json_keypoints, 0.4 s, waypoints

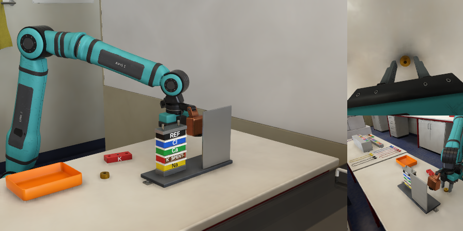R 716 114 23, 0 0 -100, 35 94 0, 45. Camera 1418 -1216 521, -45 85 -25, 88 47 0
{"arm": {"points": [716.5, 114.5, 142.8, 704.7, 83.8, 22.8, 727.6, 145.1, 22.7]}}

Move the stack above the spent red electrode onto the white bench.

{"arm": {"points": [701.1, 51.6, 226.3, 719.6, 5.7, 111.0, 745.3, 74.5, 111.1]}}
